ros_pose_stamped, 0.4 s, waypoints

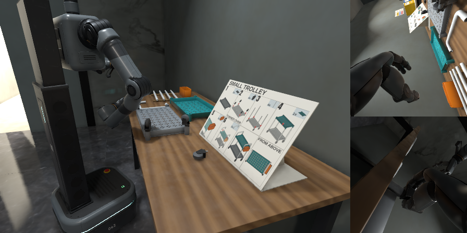R 321 -94 72, 89 -44 9, 43 90 9, 31, tips 17 29 123, 26 73 125, 6 81 125, -13 40 67. L 469 163 245, 90 -31 -31, 22 93 -28, 61, tips 17 -8 123, 27 -85 125, 6 -86 125, -13 -40 66. Base. Camera -319 -1105 413, 65 68 -35, 72 -69 0
right_pose: {position: {x: 0.3208, y: -0.0937, z: 0.0718}, orientation: {x: 0.181, y: 0.649, z: -0.135, w: 0.726}}
right_gripper: {position: 0.0313}
right_thumb: {thumb_x: 0.0169, thumb_y: 0.0294, thumb_z: 0.1234}
right_index: {index_x: 0.0259, index_y: 0.0733, index_z: 0.1249}
right_middle: {middle_x: 0.0056, middle_y: 0.0812, middle_z: 0.1246}
right_ring: {ring_x: -0.0131, ring_y: 0.0401, ring_z: 0.0672}
left_pose: {position: {x: 0.4694, y: 0.1632, z: 0.2446}, orientation: {x: 0.010, y: 0.811, z: -0.182, w: 0.556}}
left_gripper: {position: 0.0613}
left_thumb: {thumb_x: 0.0168, thumb_y: -0.0079, thumb_z: 0.1235}
left_index: {index_x: 0.0271, index_y: -0.0854, index_z: 0.1248}
left_middle: {middle_x: 0.0056, middle_y: -0.0860, middle_z: 0.1245}
left_ring: {ring_x: -0.0131, ring_y: -0.0398, ring_z: 0.0662}
base: {forward: 0.0000, left: 0.0000, turn_left: 0.000}

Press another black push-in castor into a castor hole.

right_pose: {position: {x: 0.3206, y: -0.0939, z: 0.0657}, orientation: {x: 0.182, y: 0.649, z: -0.135, w: 0.726}}
right_gripper: {position: 0.0306}
right_thumb: {thumb_x: 0.0168, thumb_y: 0.0315, thumb_z: 0.1231}
right_index: {index_x: 0.0261, index_y: 0.0745, index_z: 0.1250}
right_middle: {middle_x: 0.0056, middle_y: 0.0830, middle_z: 0.1244}
right_ring: {ring_x: -0.0131, ring_y: 0.0401, ring_z: 0.0667}
left_pose: {position: {x: 0.4694, y: 0.1630, z: 0.2446}, orientation: {x: 0.010, y: 0.811, z: -0.182, w: 0.556}}
left_gripper: {position: 0.0616}
left_thumb: {thumb_x: 0.0168, thumb_y: -0.0076, thumb_z: 0.1235}
left_index: {index_x: 0.0268, index_y: -0.0847, index_z: 0.1248}
left_middle: {middle_x: 0.0056, middle_y: -0.0862, middle_z: 0.1245}
left_ring: {ring_x: -0.0132, ring_y: -0.0399, ring_z: 0.0661}
